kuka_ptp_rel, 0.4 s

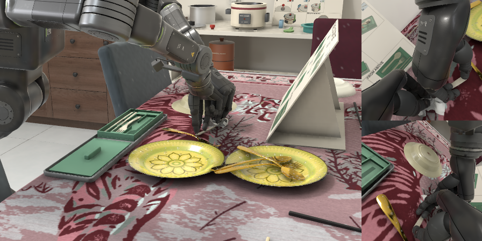R joints 98 36 -117 96 99 -34 -16, 488 -88 770, -3 -9 -100, 34 94 -9, 23, tips 15 28 124, 24 65 126, 6 66 125, -10 41 66, -22 39 60. L joints 90 20 -106 90 52 -46 57, 540 -20 773, 0 -1 -100, -84 54 0, 0, tips 19 -40 125, 26 -51 126, 6 -43 123, -10 -43 56, -22 -42 51. Torso joints 228. Base. Camera 479 -1302 1197, -3 95 -32, 100 3 -1

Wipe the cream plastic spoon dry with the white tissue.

R: PTP_REL {A1 0.07, A2 0.00, A3 0.07, A4 -0.04, A5 0.11, A6 -0.11, A7 -0.08}
R: GRIP(23.0)
L: PTP_REL {A1 0.75, A2 1.59, A3 -1.15, A4 -1.44, A5 2.23, A6 2.61, A7 -2.83}
